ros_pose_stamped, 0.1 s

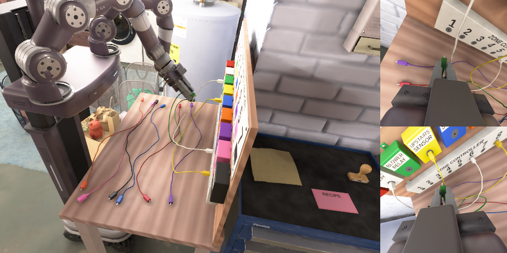R 458 144 252, 72 -8 -69, -31 -93 -22, 13. L 445 293 126, 73 -12 -68, 8 -96 25, 13. Base. Camera 566 -735 769, -8 77 -63, 98 17 8
right_pose: {position: {x: 0.4579, y: 0.1437, z: 0.2521}, orientation: {x: -0.898, y: 0.189, z: -0.394, w: 0.039}}
right_gripper: {position: 0.0134}
left_pose: {position: {x: 0.4446, y: 0.2930, z: 0.1261}, orientation: {x: 0.912, y: 0.087, z: 0.388, w: 0.102}}
left_gripper: {position: 0.0133}
base: {forward: 0.0000, left: 0.0000, turn_left: 0.000}

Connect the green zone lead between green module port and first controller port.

right_pose: {position: {x: 0.4769, y: 0.1853, z: 0.2589}, orientation: {x: -0.909, y: 0.127, z: -0.389, w: 0.080}}
right_gripper: {position: 0.0004}
left_pose: {position: {x: 0.4848, y: 0.2925, z: 0.1118}, orientation: {x: 0.914, y: 0.063, z: 0.385, w: 0.113}}
left_gripper: {position: 0.0002}
base: {forward: -0.0001, left: 0.0000, turn_left: 0.000}
